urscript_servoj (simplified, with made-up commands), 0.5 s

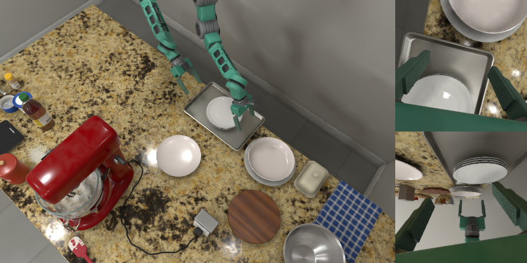R joints -62 -29 95 2 47 -24 122, 232 328 152, 15 79 -60, -98 2 -22, 104. L joints 55 -19 28 89 140 92 3, 233 656 136, 4 42 -91, 100 -9 0, 104. Torso joints 571. Base. Camera 1004 827 1439, -39 -23 -89, -58 81 5
right: servoj([-1.0879, -0.5002, 1.6524, 0.0430, 0.8146, -0.4258, 2.1213])
right: rq_move(0)
left: servoj([0.9569, -0.3262, 0.4886, 1.5578, 2.4449, 1.6009, 0.0590])
left: rq_move(0)
set_torso([0.571])
set_base([0.000, 0.000, 0.0000])

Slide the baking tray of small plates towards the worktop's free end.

right: servoj([-1.1757, -0.3472, 1.6002, 0.0333, 0.5000, -0.8036, 2.8512])
left: servoj([0.9567, -0.3357, 0.5081, 1.5478, 2.4452, 1.6013, 0.0588])
set_torso([0.570])
set_base([0.000, 0.000, 0.0001])
